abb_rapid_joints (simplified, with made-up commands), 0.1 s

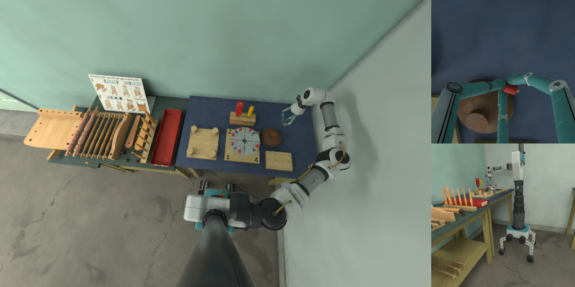R joints 88 55 -86 56 -87 88 -56, 644 -434 932, 2 10 -99, -55 -83 -10, 7, tips 0 -1 198, 12 7 199, -13 7 199. Torso joints 351. Base. Camera 67 -4 1850, 36 4 -93, 11 -99 -1
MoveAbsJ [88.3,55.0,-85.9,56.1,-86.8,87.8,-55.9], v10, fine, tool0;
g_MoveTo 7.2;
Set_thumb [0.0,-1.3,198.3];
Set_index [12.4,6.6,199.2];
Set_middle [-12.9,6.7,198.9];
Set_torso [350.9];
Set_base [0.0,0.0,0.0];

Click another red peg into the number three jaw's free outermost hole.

MoveAbsJ [86.0,61.6,-83.2,63.6,-76.6,85.6,-59.0], v300, fine, tool0;
g_MoveTo 0.0;
Set_thumb [0.0,5.7,195.8];
Set_index [-5.6,-0.5,192.2];
Set_middle [5.0,0.5,192.8];
Set_torso [352.3];
